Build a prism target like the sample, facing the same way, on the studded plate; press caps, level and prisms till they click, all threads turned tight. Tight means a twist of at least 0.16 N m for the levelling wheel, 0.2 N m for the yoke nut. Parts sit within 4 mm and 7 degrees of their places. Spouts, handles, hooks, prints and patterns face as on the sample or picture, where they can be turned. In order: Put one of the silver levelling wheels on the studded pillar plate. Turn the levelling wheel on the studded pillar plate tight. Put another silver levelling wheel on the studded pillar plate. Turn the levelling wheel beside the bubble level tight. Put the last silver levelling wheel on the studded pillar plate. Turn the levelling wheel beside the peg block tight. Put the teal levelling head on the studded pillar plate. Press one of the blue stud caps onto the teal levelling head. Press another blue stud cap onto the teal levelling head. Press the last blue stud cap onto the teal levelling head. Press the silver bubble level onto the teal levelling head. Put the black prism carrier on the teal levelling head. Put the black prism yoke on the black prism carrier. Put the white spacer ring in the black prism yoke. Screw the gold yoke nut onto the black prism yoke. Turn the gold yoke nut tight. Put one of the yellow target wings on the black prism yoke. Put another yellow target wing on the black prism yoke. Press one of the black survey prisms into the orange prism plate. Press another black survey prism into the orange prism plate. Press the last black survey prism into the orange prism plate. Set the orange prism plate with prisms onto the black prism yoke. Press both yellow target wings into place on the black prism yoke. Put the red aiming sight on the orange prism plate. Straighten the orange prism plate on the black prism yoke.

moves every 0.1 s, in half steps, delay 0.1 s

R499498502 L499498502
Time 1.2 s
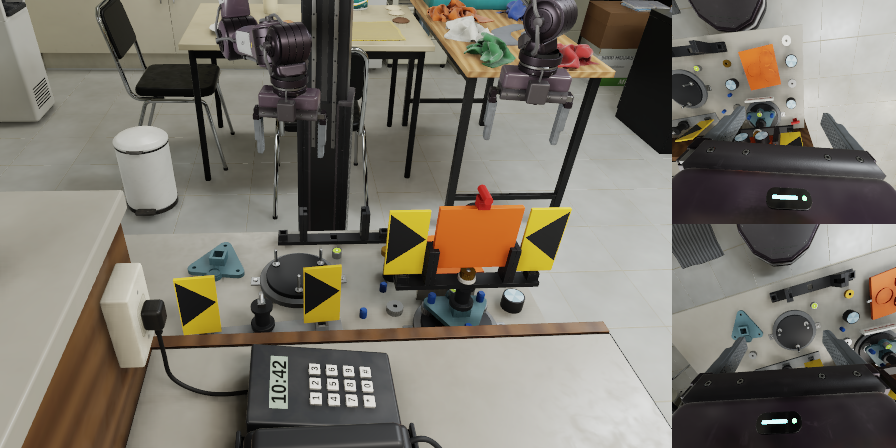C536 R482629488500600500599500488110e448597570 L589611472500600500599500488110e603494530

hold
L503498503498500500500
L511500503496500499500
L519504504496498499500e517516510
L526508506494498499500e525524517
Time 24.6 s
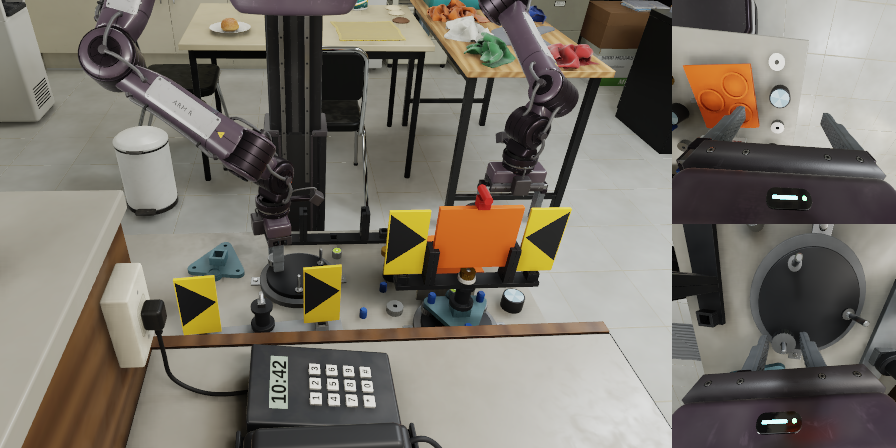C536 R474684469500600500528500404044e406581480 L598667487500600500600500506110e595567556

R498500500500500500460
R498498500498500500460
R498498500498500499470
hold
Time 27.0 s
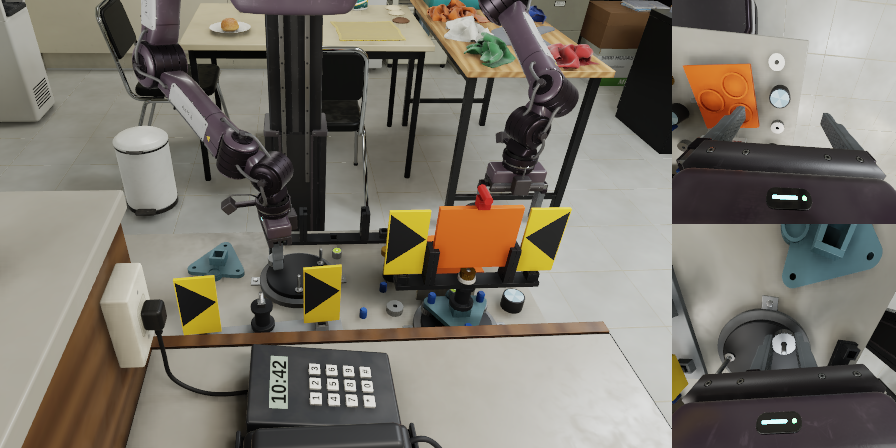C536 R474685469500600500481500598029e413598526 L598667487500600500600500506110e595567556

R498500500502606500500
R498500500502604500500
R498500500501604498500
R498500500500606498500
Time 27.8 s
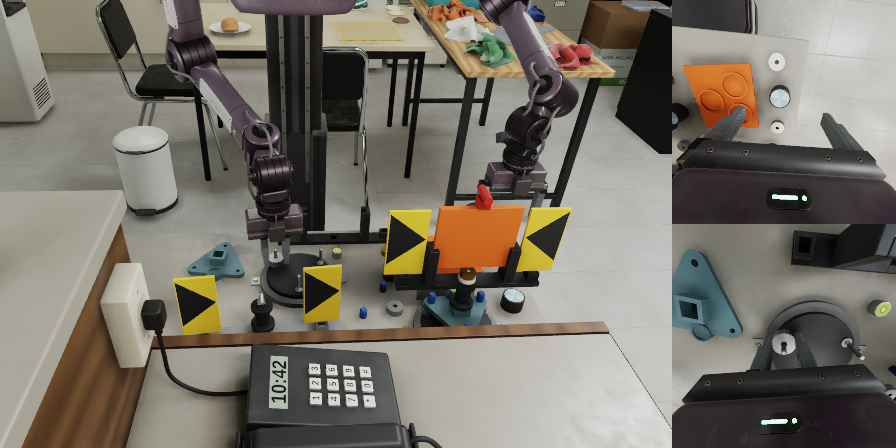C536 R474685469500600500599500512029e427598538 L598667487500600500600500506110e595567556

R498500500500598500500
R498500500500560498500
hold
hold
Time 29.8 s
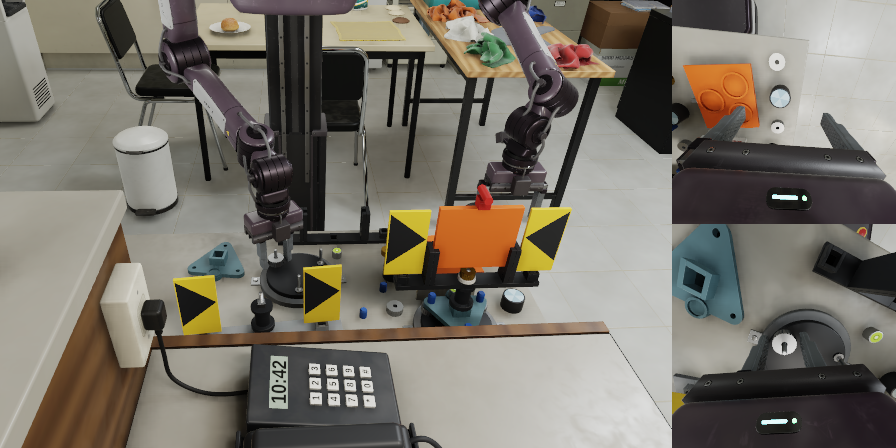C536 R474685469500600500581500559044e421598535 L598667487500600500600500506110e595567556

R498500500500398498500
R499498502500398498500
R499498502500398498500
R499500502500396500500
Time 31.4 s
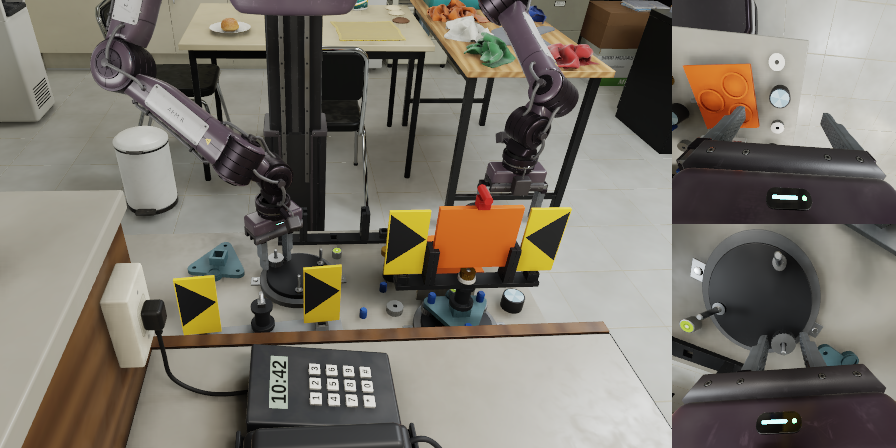C536 R474685469500600500426500433044e404589494 L598667487500600500600500506110e595567556

R499498502500396498500
R499498502500396500500
R498498500500404500500
R500500500500440500500
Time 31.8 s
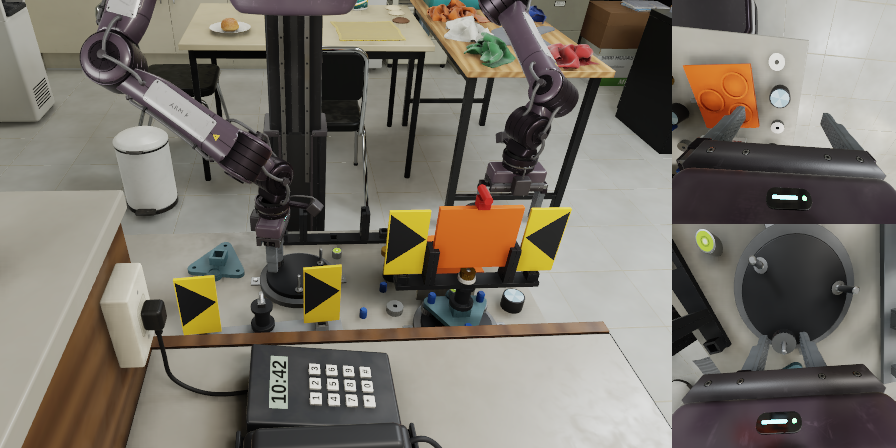C536 R474685469500600500497500400044e405583483 L598667487500600500600500506110e595567556

hold
hold
R497498503
R497498503500500500460
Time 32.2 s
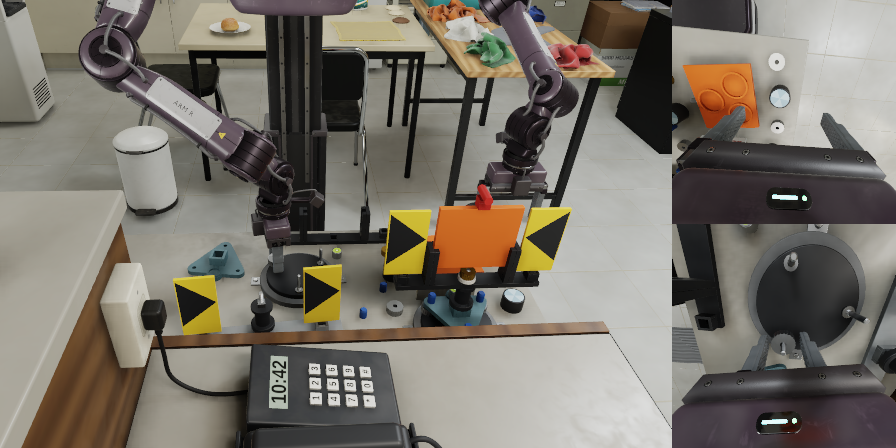C536 R474685469500600500524500403044e406581480 L598667487500600500600500506110e595567556

R499500502500500500460
R500500500500500500460
hold
R498498500500500498461
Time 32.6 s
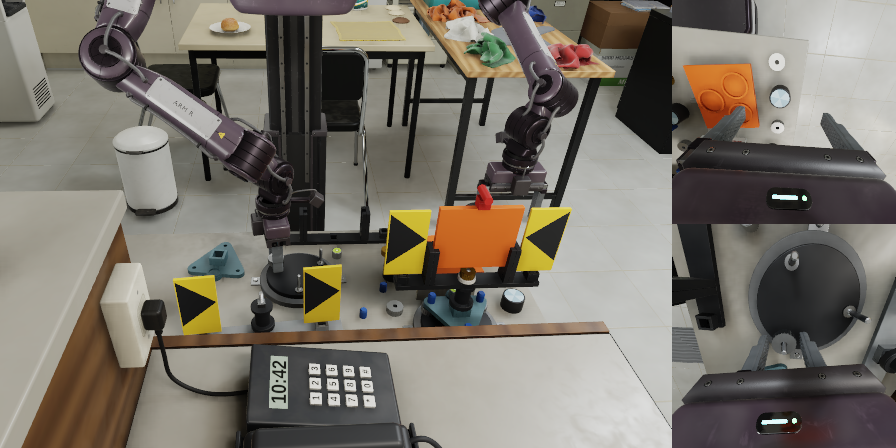C536 R474685469500600500524500403039e407581480 L598667487500600500600500506110e595567556

R498498500
R498498500500506500500
R498498500500526500500
R498498500500550500500e494518526
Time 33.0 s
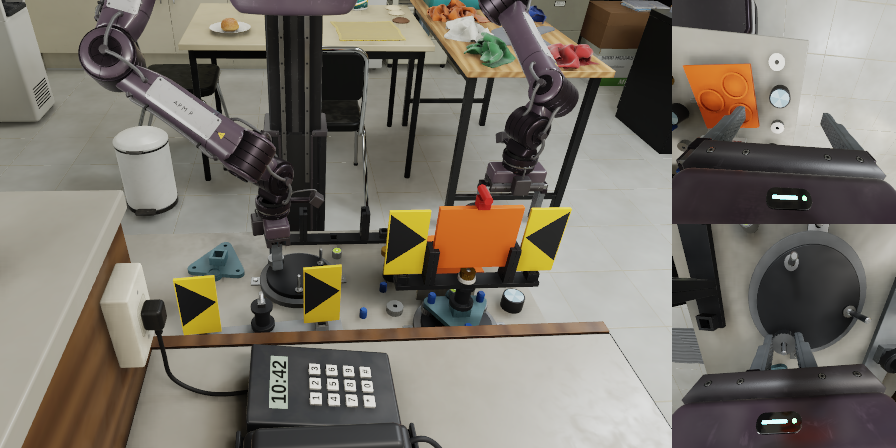C536 R474685469500600500523500403030e406581480 L598667487500600500600500506110e595567556

R498498500500576500500
R498498500500596500500
R498498500500604500500
R498498500500606500500
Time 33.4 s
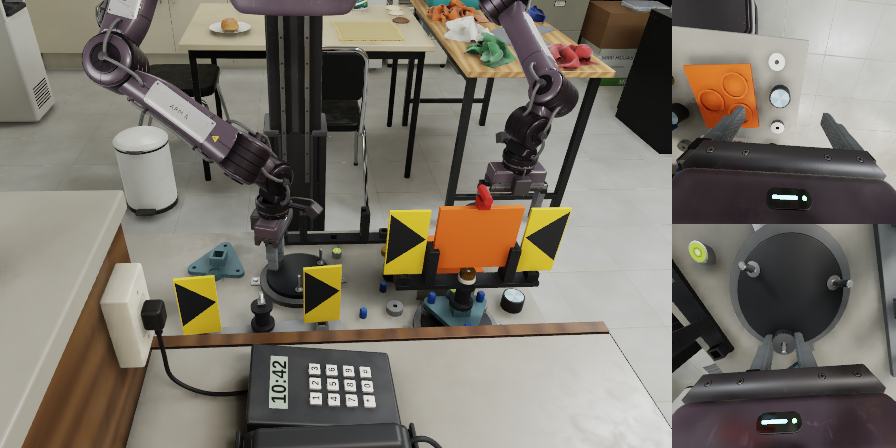C536 R474685469500600500467500405029e405585487 L598667487500600500600500506110e595567556

R498498500500606500500e503528553
R498498500500604500500
R498498500500604500500
R498498500500606500500
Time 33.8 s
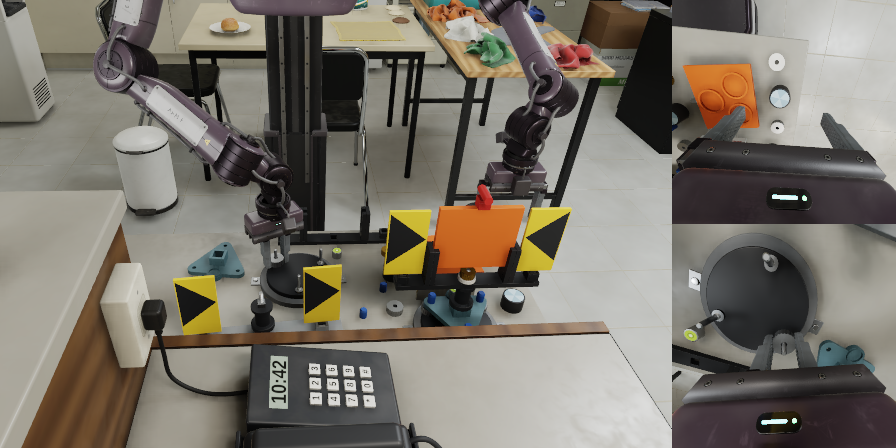C536 R474685469500600500413500450029e405591499 L598667487500600500600500506110e595567556

R498498500500606500500e515520562
R498498500500606500500
R498498500500604500500
R498498500500604500500
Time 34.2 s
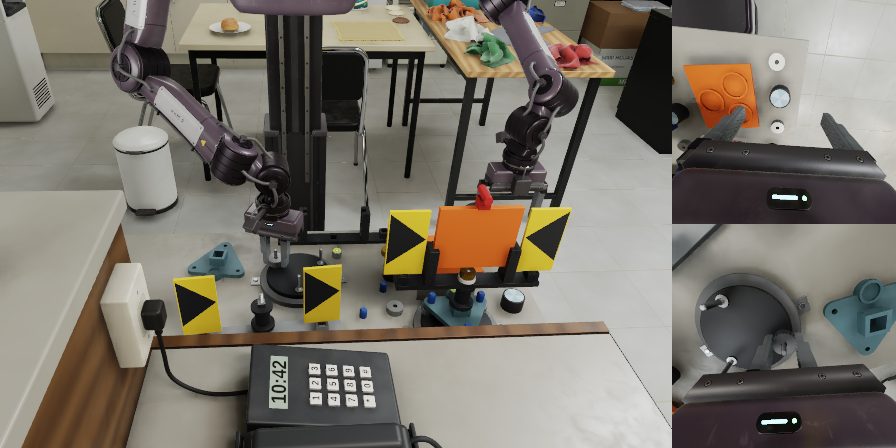C536 R474685469500600500408500539029e407596512 L598667487500600500600500506110e595567556

R498498500500606500500
R498498500500604500500
R498498500500604500500
R498498500500604500500
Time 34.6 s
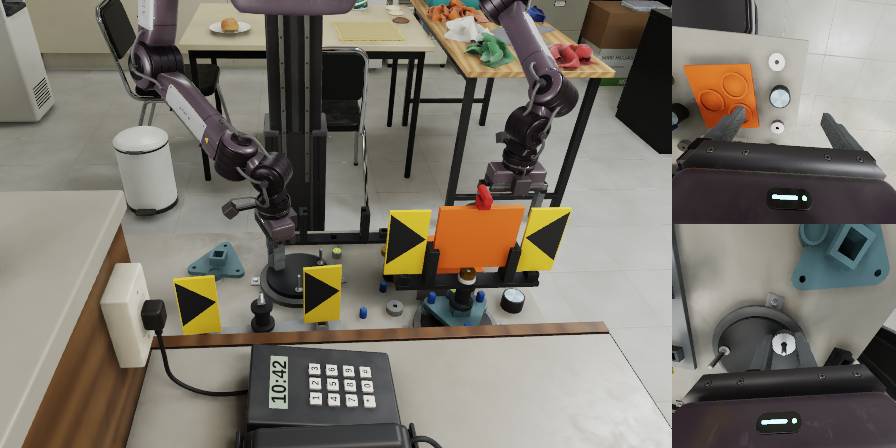C536 R474685469500600500456500590029e411598523 L598667487500600500600500506110e595567556

R498498500500604500500
R498498500500604498500
R498498500500606498500
R498498500502604500500
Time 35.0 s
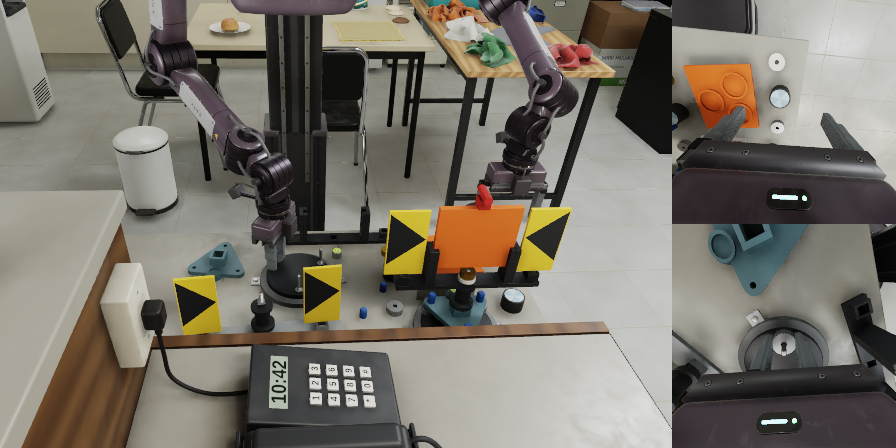C536 R474685469500600500545500589029e417598532 L598667487500600500600500506110e595567556

R498498500500604500500
R498498500500604500500
R498498500500606498500
R498498500500604498500
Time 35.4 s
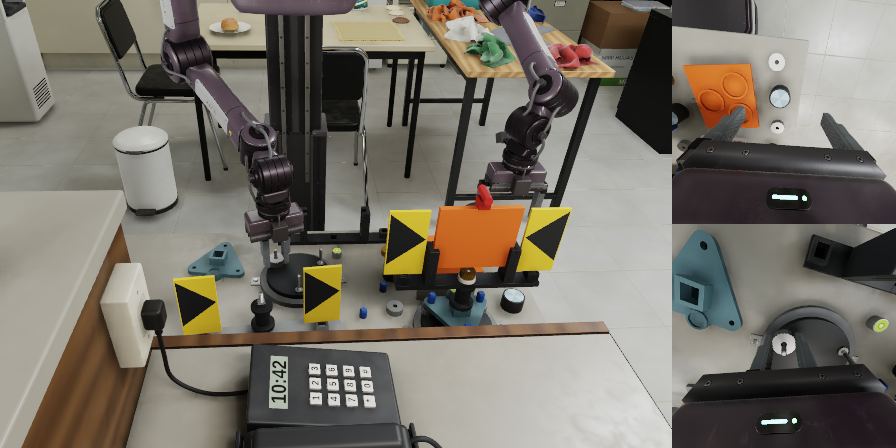C536 R474685469500600500596500528029e424598537 L598667487500600500600500506110e595567556

R498498500500604500500
R498500500500598500500e561492512
R498500500500560498500
R498498500500518500500
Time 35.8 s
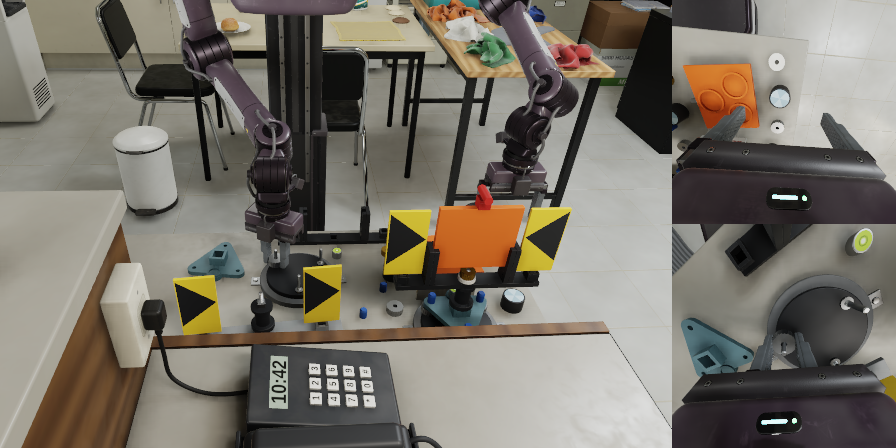C536 R474685469500600500591500459029e436597540 L598667487500600500600500506110e595567556

hold
hold
R498498500500498500514
hold
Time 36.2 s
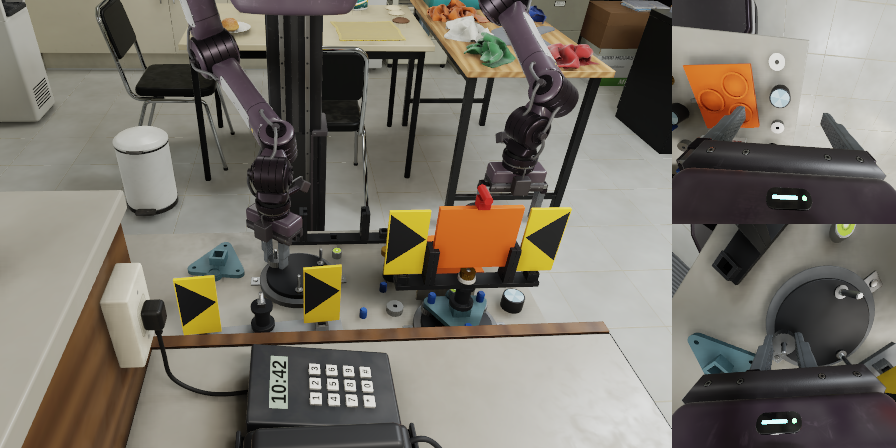C536 R474685469500600500583500444029e438597541 L598667487500600500600500506110e595567556

hold
hold
R499500502
hold
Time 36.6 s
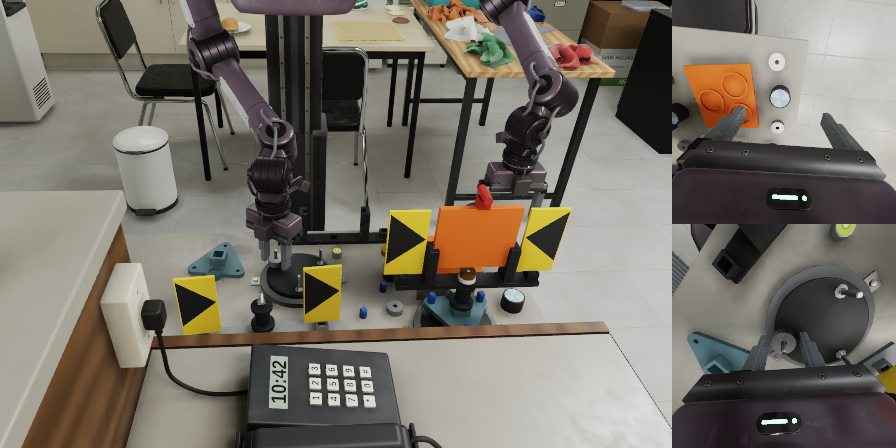C536 R474685468500600500583500444043e437597541 L598667487500600500600500506110e595567556

R499500502500496498500
R499500502500476498500
R499498502500450500500
R498498500500422500500
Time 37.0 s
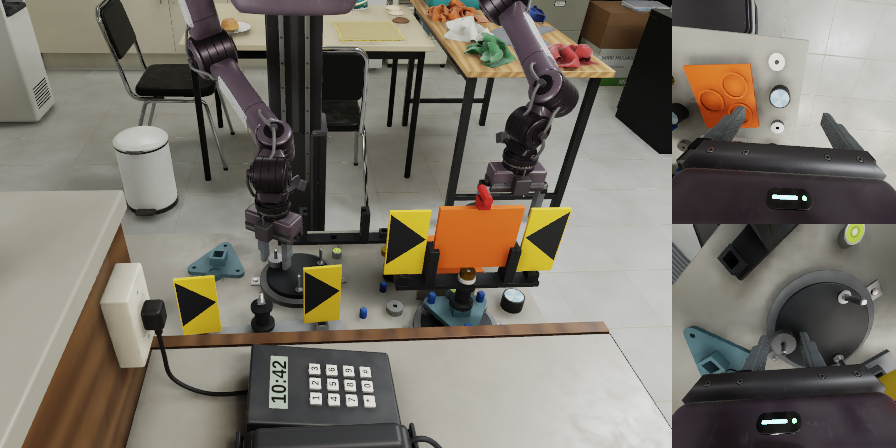C536 R474685469500600500590500456043e436597541 L598667487500600500600500506110e595567556

R498500500500402500500
R499500502500396500500
R499498502500396498500
R499498502500394498500
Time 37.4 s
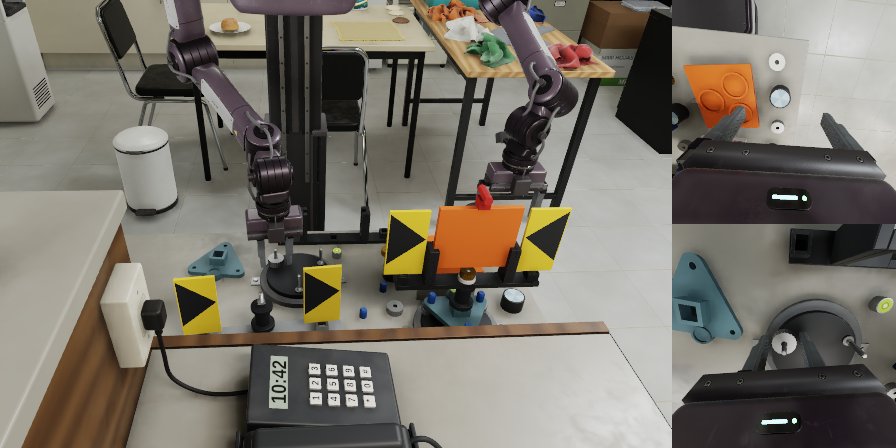C536 R474685469500600500596500529043e426598538 L598667487500600500600500506110e595567556

R498500500500396498500
R500498500500396500500
R499498502500396500500
R499500502500394498500
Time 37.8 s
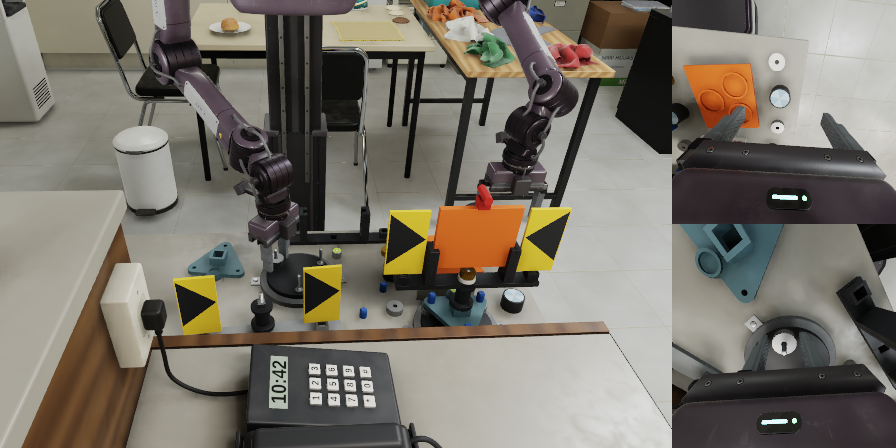C536 R474685469500600500553500585043e418598533 L598667487500600500600500506110e595567556

R498500500500394498500
R499498502500396500500
R499498502500396500500
R500500502500394500500
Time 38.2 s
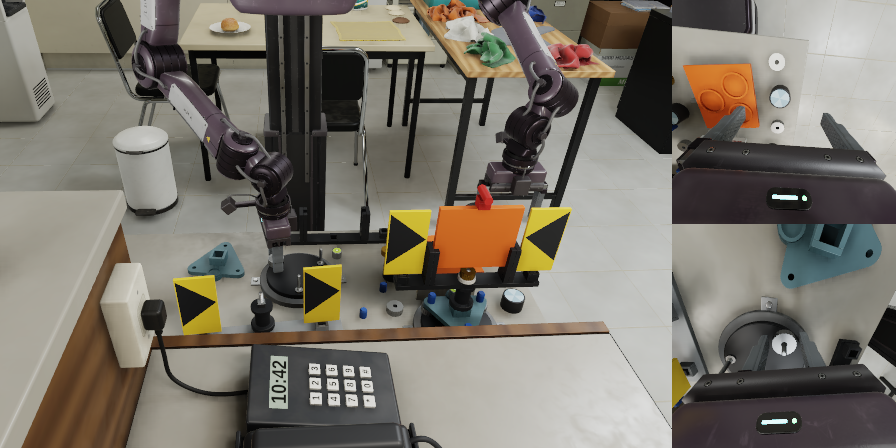C536 R474685469500600500464500593043e412598525 L598667487500600500600500506110e595567556

R498500500500396500500
R498500500502396500500
R499498502502396500500e489488447
R499498502500396498500
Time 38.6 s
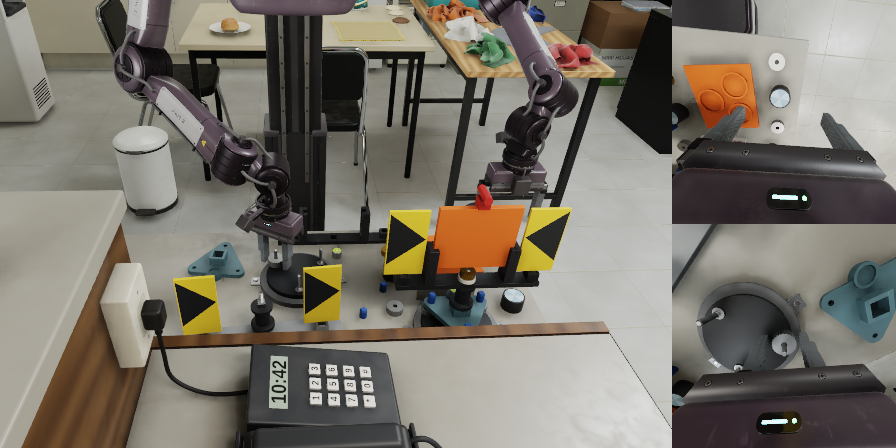C536 R474685468500600500407500537043e408596512 L598667487500600500600500506110e595567556

R499500502500402498500
R496500501500440500500
hold
hold
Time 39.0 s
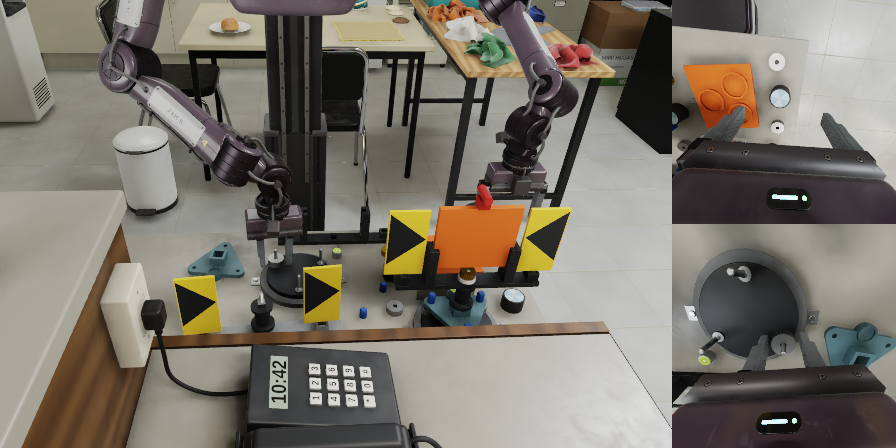C536 R474685469500600500402500480043e405592502 L598667487500600500600500506110e595567556

hold
R500498502500500500500
R500498500500500500460
R498498500500500500460
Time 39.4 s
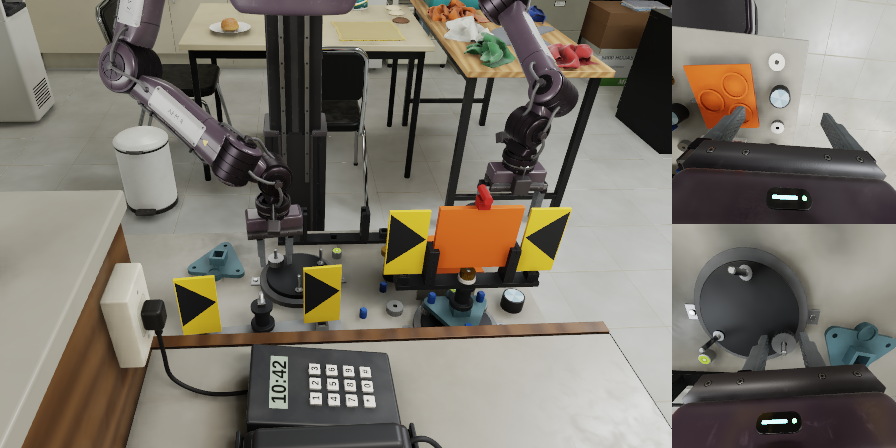C536 R474685469500600500402500481043e405592502 L598667487500600500600500506110e595567556

R498500500500500500460
hold
R499498502500500500461
hold
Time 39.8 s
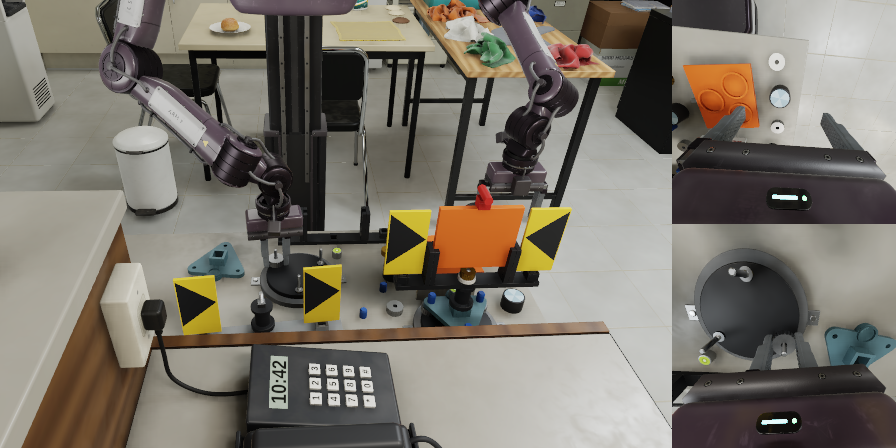C536 R474685469500600500402500481030e405592501 L598667487500600500600500506110e595567556

R499498502500504498500
R499498502500526498500
R499498502500552500500
R499498502500576500500e514516548
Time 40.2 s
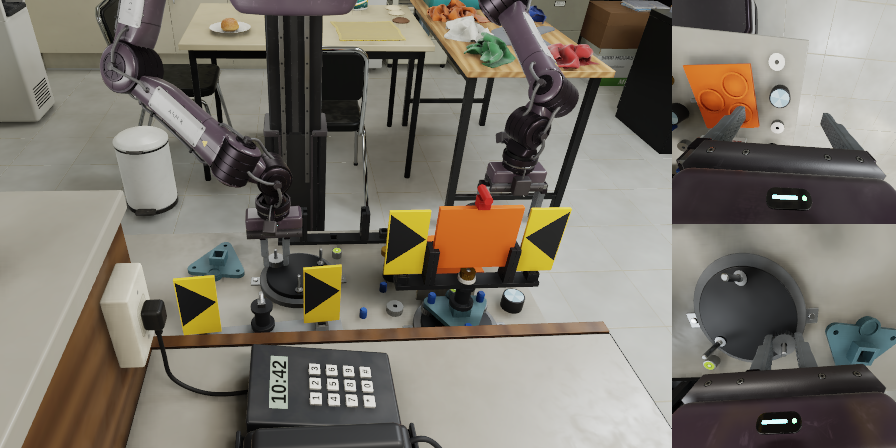C536 R474685469500600500400500495029e405593503 L598667487500600500600500506110e595567556

R499498502500596500500
R499498502500606500500
R499498502500606500500
R499498502500606500500
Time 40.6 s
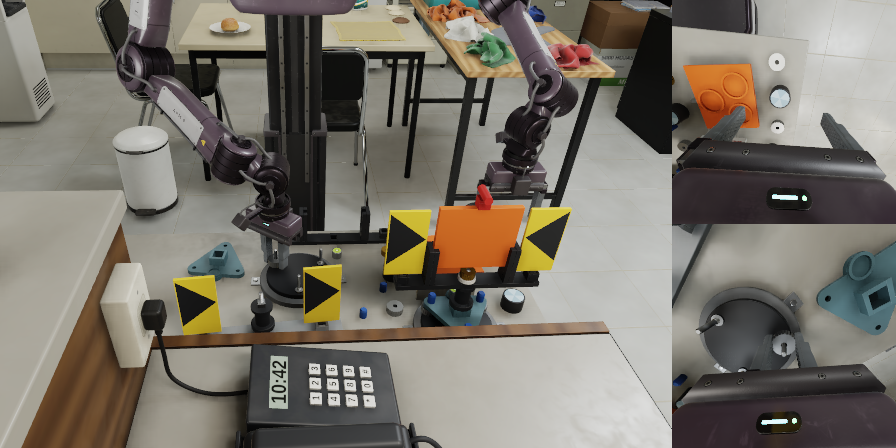C536 R474685469500600500423500563029e408596514 L598667487500600500600500506110e595567556

R500498502500608500500
R500498502500608500500
R500498502500606500500
R500498500502606500500
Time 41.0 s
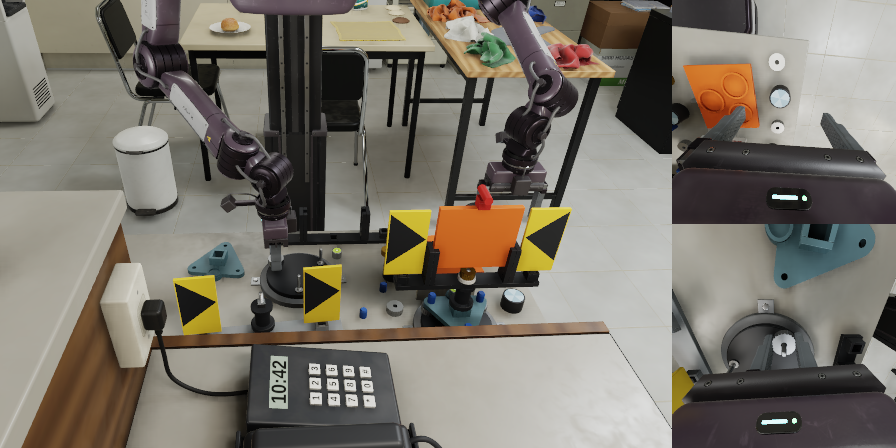C536 R474685469500600500494500600029e412598525 L598667487500600500600500506110e595567556

R500498500501606498500
R500498500500606500500
R500498500500608500500
R500498500500606498500
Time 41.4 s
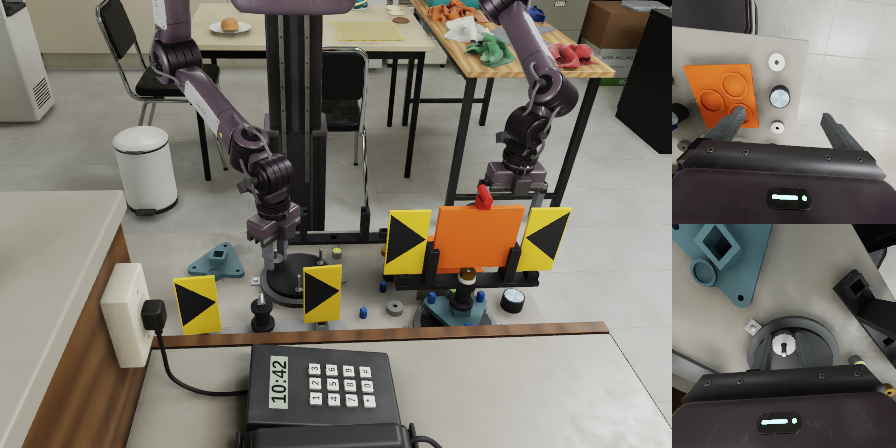C536 R474685469500600500569500572029e418598533 L598667487500600500600500506110e595567556

R500498500500606498500
R500498498500606500500
R500498498500604498500
R498498499500604498500
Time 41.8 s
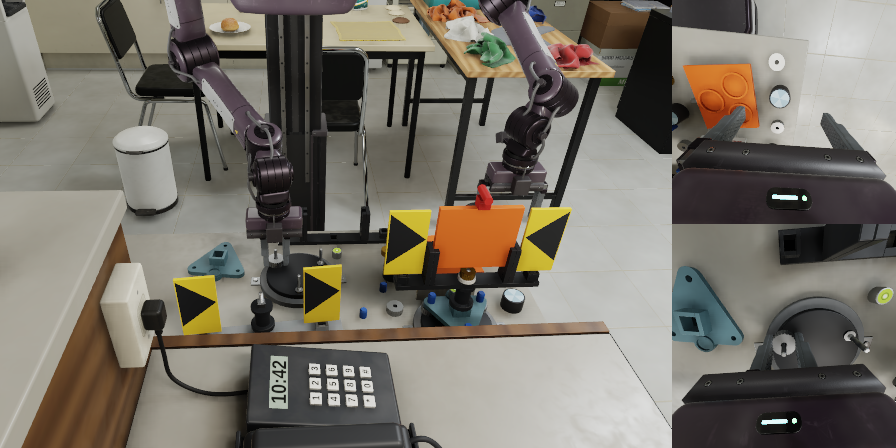C536 R474685469500600500600500499029e427598538 L598667487500600500600500506110e595567556

R498498499500598500500
R498498499500560500500
R498498499500520498500
hold
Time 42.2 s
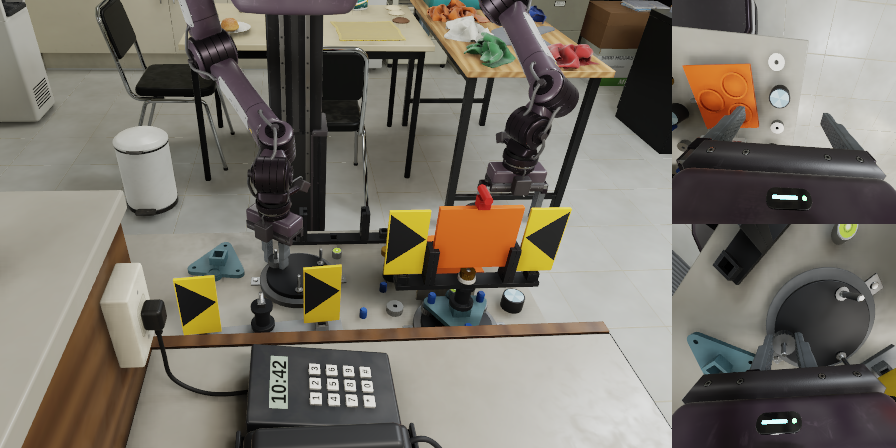C536 R474685469500600500583500444029e436597540 L598667487500600500600500506110e595567556

hold
R498498499500498500514
hold
hold
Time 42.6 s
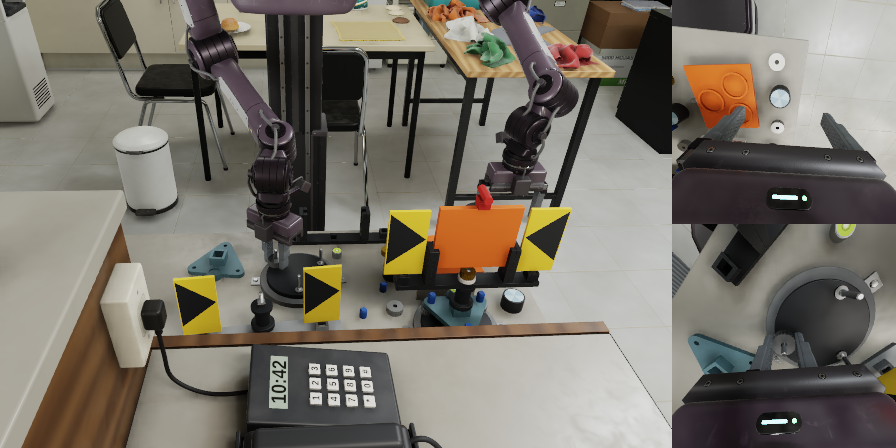C536 R474685469500600500583500444029e437597540 L598667487500600500600500506110e595567556

hold
R499500502
hold
R499500504500496498500
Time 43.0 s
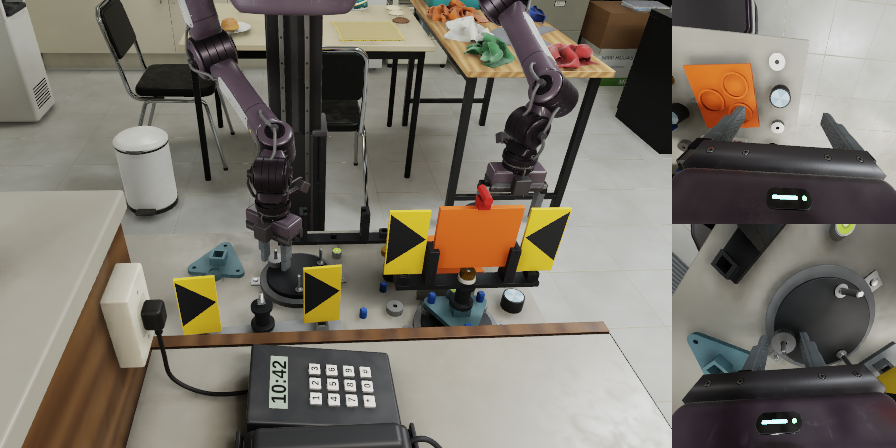C536 R474685468500600500583500444043e437597540 L598667487500600500600500506110e595567556

R499500502500474498500
R498498500500448500500
R498498500500422500500
R498500500500404500500
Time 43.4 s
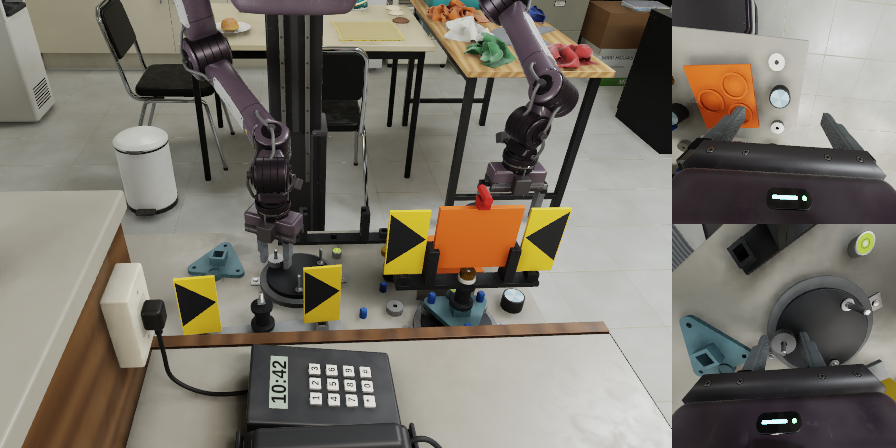C536 R474685469500600500595500469043e434597540 L598667487500600500600500506110e595567556

R498500500498396499500
R498498500500394498500
R499498504500394500500
R499500502500396500500
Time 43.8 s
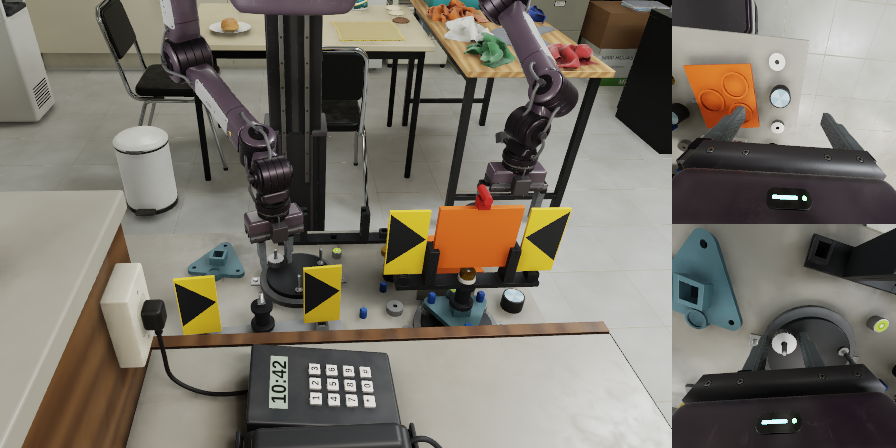C536 R474685469500600500588500548043e424598536 L598667487500600500600500506110e595567556

R498500500500396498500
R498498500500394498500
R499498502500394500500
R498500500500396500500
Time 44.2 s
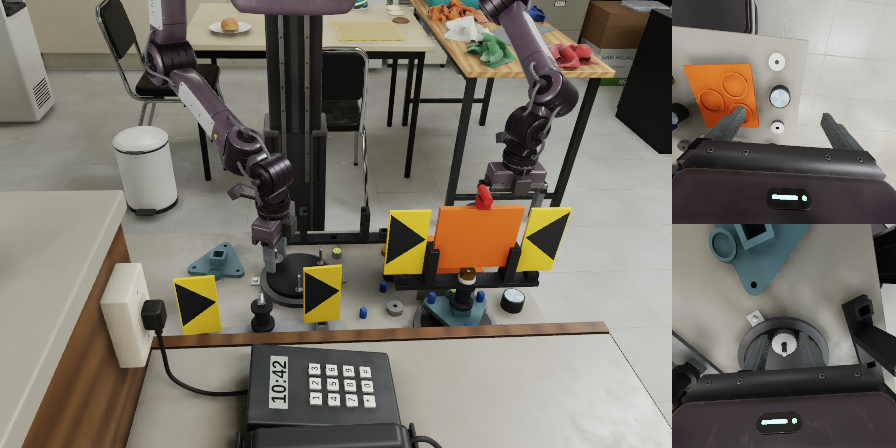C536 R474685469500600500524500597043e416598530 L598667487500600500600500506110e595567556

R499500502500396500500e483498465
R499498502500396500500
R500498502501394498500
R498500500501394498500
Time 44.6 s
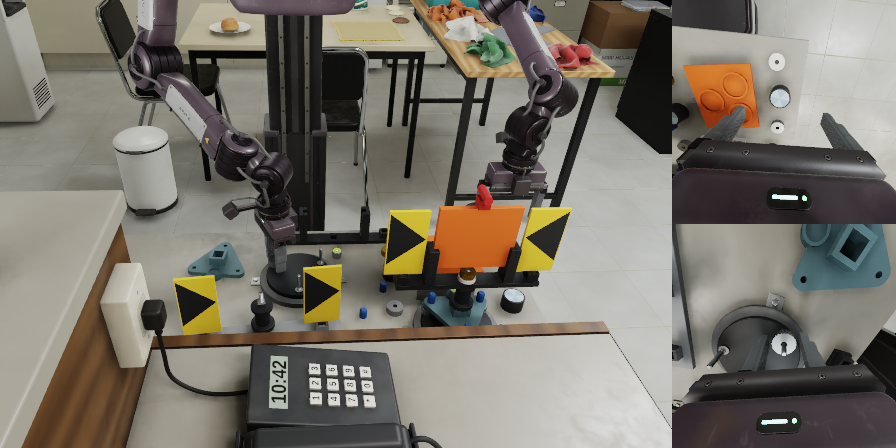C536 R474685469500600500446500584043e411598522 L598667487500600500600500506110e595567556

R498500500500396500500
R498498500500396500500
R499498502500394500500
R499500502500404498500
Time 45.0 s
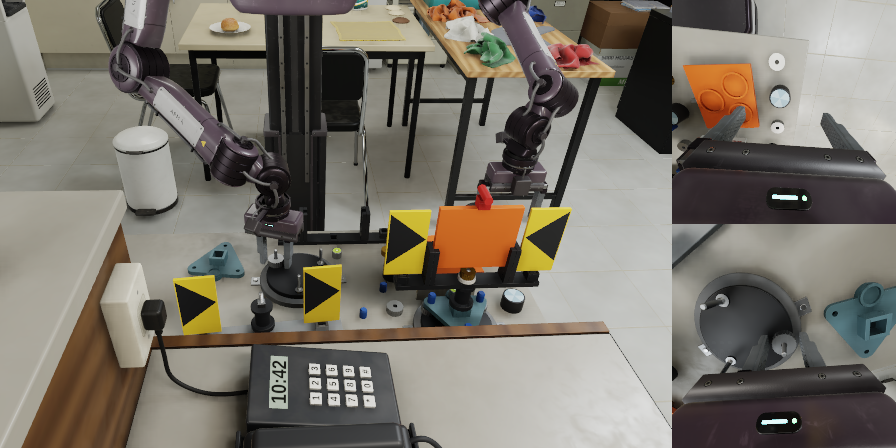C536 R474685468500600500401500517043e407595509 L598667487500600500600500506110e595567556

R499500502500442500500
R499498502500482500500
hold
hold
